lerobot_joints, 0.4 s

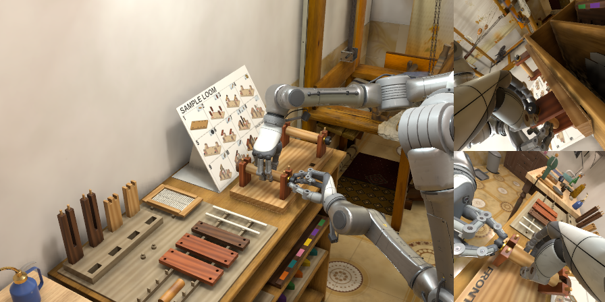R joints 67 -1 -58 69 78 -74 -41, 553 237 846, 3 -9 -100, -39 92 -9, 26, tips 15 26 134, 26 69 135, 6 69 135, -11 46 60. L joints -28 4 -23 120 -25 -1 -68, 481 201 839, 92 40 0, -40 92 -5, 22, tips 15 -30 134, 26 -69 135, 7 -69 135, -11 -43 70. Torso joints 707. Base. Camera -424 1069 1678, 71 -49 -51, -58 -82 -2
{"right_j1.pos": 67.4, "right_j2.pos": -1.0, "right_j3.pos": -57.6, "right_j4.pos": 69.0, "right_j5.pos": 78.3, "right_j6.pos": -74.4, "right_j7.pos": -40.8, "right_grip.pos": 25, "right_thumb_x.pos": 14.6, "right_thumb_y.pos": 26.4, "right_thumb_z.pos": 134.1, "right_index_x.pos": 26.0, "right_index_y.pos": 68.6, "right_index_z.pos": 135.0, "right_middle_x.pos": 6.5, "right_middle_y.pos": 68.8, "right_middle_z.pos": 134.8, "right_ring_x.pos": -10.9, "right_ring_y.pos": 46.4, "right_ring_z.pos": 59.9, "left_j1.pos": -27.7, "left_j2.pos": 3.8, "left_j3.pos": -23.0, "left_j4.pos": 119.6, "left_j5.pos": -24.9, "left_j6.pos": -1.3, "left_j7.pos": -68.0, "left_grip.pos": 21, "left_thumb_x.pos": 15.2, "left_thumb_y.pos": -30.5, "left_thumb_z.pos": 134.2, "left_index_x.pos": 25.7, "left_index_y.pos": -68.6, "left_index_z.pos": 135.3, "left_middle_x.pos": 6.7, "left_middle_y.pos": -68.9, "left_middle_z.pos": 135.0, "left_ring_x.pos": -10.8, "left_ring_y.pos": -43.3, "left_ring_z.pos": 70.2, "t1.pos": 707.1, "forward.pos": 0.0, "left.pos": 0.0, "turn_left.pos": 0.0}

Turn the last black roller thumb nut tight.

{"right_j1.pos": 67.4, "right_j2.pos": -1.0, "right_j3.pos": -57.6, "right_j4.pos": 69.0, "right_j5.pos": 78.3, "right_j6.pos": -74.4, "right_j7.pos": -40.9, "right_grip.pos": 11, "right_thumb_x.pos": 9.6, "right_thumb_y.pos": 48.4, "right_thumb_z.pos": 128.1, "right_index_x.pos": 24.5, "right_index_y.pos": 58.1, "right_index_z.pos": 132.2, "right_middle_x.pos": 5.9, "right_middle_y.pos": 59.3, "right_middle_z.pos": 131.1, "right_ring_x.pos": -10.9, "right_ring_y.pos": 45.9, "right_ring_z.pos": 60.2, "left_j1.pos": -17.9, "left_j2.pos": 14.8, "left_j3.pos": -36.0, "left_j4.pos": 128.3, "left_j5.pos": -33.3, "left_j6.pos": -47.4, "left_j7.pos": -88.0, "left_grip.pos": 5, "left_thumb_x.pos": 17.4, "left_thumb_y.pos": -52.1, "left_thumb_z.pos": 127.0, "left_index_x.pos": 23.7, "left_index_y.pos": -57.4, "left_index_z.pos": 132.2, "left_middle_x.pos": 6.7, "left_middle_y.pos": -59.7, "left_middle_z.pos": 130.9, "left_ring_x.pos": -10.8, "left_ring_y.pos": -43.3, "left_ring_z.pos": 65.9, "t1.pos": 707.6, "forward.pos": 0.1, "left.pos": 0.0, "turn_left.pos": 0.0}
